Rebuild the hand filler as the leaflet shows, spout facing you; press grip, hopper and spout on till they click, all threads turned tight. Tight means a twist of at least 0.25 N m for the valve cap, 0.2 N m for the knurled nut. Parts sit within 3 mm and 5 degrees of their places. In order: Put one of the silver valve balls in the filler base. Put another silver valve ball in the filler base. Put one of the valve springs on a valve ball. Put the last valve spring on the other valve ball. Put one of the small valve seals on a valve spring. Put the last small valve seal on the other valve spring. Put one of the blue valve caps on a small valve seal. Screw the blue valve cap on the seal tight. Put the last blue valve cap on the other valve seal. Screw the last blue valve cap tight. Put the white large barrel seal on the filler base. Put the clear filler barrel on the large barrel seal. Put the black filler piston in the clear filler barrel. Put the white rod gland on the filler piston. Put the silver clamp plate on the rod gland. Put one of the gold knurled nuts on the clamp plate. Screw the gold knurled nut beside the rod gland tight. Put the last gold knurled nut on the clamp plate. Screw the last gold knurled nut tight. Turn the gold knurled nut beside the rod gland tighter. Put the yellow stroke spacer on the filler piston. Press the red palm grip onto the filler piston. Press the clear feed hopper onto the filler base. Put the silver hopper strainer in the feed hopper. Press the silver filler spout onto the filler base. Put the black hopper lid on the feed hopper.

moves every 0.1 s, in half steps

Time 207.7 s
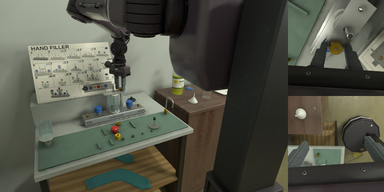C523 R607548500500600499554500416110e660465449 L469596494500600500415500552035e448497429

L499498497500392500500
L501498498500390500500
L499500497500390500500e504510505
L499500497500392500500e506504506
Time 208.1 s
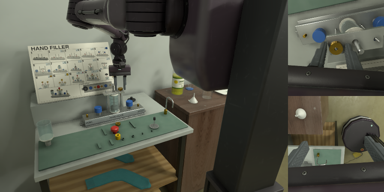C523 R607548500500600499554500416110e660465449 L469596494500600500404500471035e447501428

Re493496507 L501496498502392501500e504498505
L501498496502390501500e501498506
Re494498506 L499498497501390498500e504498505
L499500497501390498500
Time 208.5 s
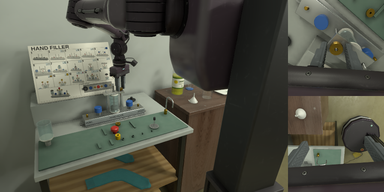C523 R607548500500600499554500416110e660465449 L469596494500600500457500410035e447500428

L499498497500390500500e506502506
L499500497500392500500e507498507
L498498499500392500500e506498509
L501498496500390500500e506500506
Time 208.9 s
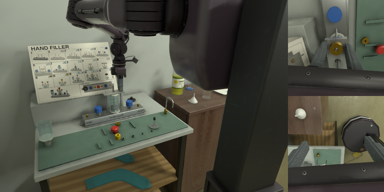C523 R607548500500600499554499416110e660465449 L469596494500600500538500408035e447501428

L499496497500390500500e506500506
Re494502506 L499500497500392500500e506504506
L499500497500392500500e504506508
L499498497501390498500e502500504
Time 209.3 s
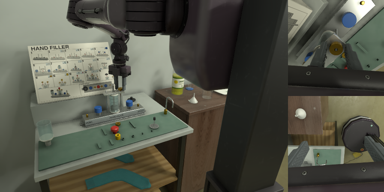C523 R607548500500600499554500416110e660465449 L469596495500600500594500466035e447501428

L499498497501390498500
L499500497500392500486e504508508
L499500494500390500500
L499496497500398500500e503512499
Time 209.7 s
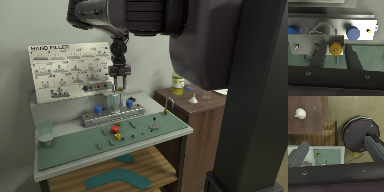C523 R607548500500600499554500416110e660465449 L469596495500600500588500548035e447502428

L499500497500436500500
hold
hold
hold
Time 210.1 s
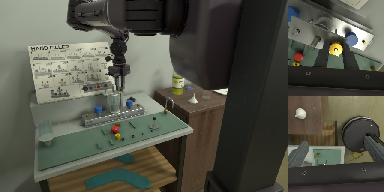C523 R607548500500600499554500416110e660465449 L469596494500600500571500570025e447503428

L499500497501500498494
hold
hold
L499500497500546500500
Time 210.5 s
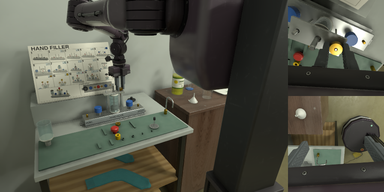C523 R607548500500600499554500416110e660465449 L469596494500600500574500567025e447503428

L501500498500594500500
L501500498500608500500e509480511
L499500497500610500500
L499500497500610500500
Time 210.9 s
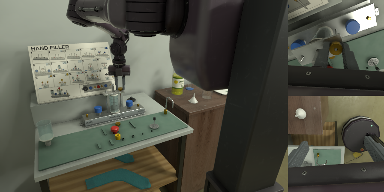C523 R607548500500600499554500416110e660465449 L469596495500600500600500491025e448499429

L499500497500610500500e511476509
L499500497500610500500
L499500497500608500500
L499500497502608501500
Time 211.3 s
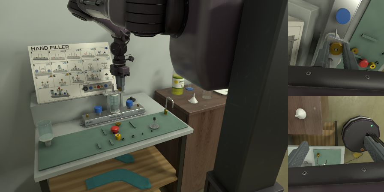C523 R607548500500600499554500416110e660465449 L469596494500600500560500420025e449494430

L499500497502610501500
L499500497500610500500
L499500497500610500500e507502507
L499500497500608500500
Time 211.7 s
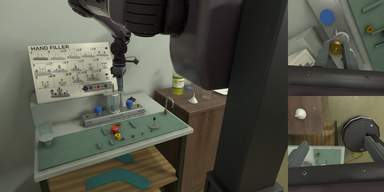C523 R607548500500600499554500416110e660465449 L469596494500600500481500402025e450491430

L499500497500608500500e503500502
L498500499502610501500e500506500
L498500499502610501500e504508505
L498500499500610500500e506504506
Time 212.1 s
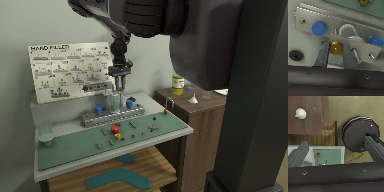C523 R607548500500600499554500416110e660465449 L469596494500600500414500449025e450491430

L498500499500610500500e506504506
L498500499500610500500e506504506
L498500499500608500500e503500502
L498500499500608500500e502502501
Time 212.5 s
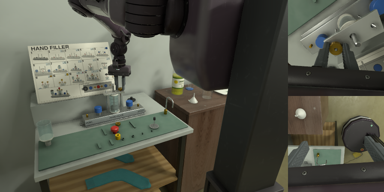C523 R607548500500600499554500416110e660465449 L469596494500600500404500529025e450491430

L498500499500610500500e504506505
L500500500500610500500e504506505
L500500500500610500500e504506505
L501500498501610498500
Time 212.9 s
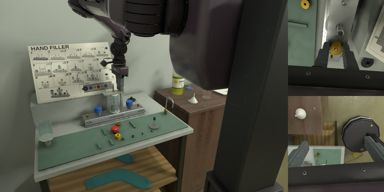C523 R607548500500600499554500416110e660465449 L469596494500600500458500591025e450491430

L501500498501610498510
L501500498500610500509
L501500498500602500500
L501500498500562500500
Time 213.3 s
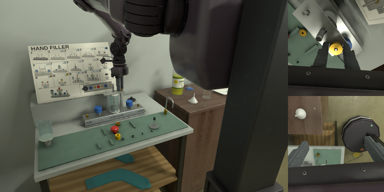C523 R607548500500600499554500416110e660465449 L469596494500600500533500594034e453487432

L499500497500520500500
L498498496
L498498496500500500500
hold
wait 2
